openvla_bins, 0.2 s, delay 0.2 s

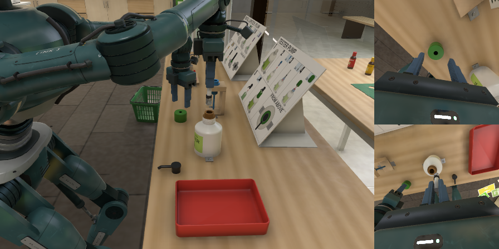R 61 -115 716, 0 86 51, 3 51 -86, 11. L -23 -87 980, -1 87 50, 67 38 -64, 59. Base. Camera 1317, 0 -87 -50

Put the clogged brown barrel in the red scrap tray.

119 147 100 128 128 128 0 140 120 94 128 128 128 104 128 128 128
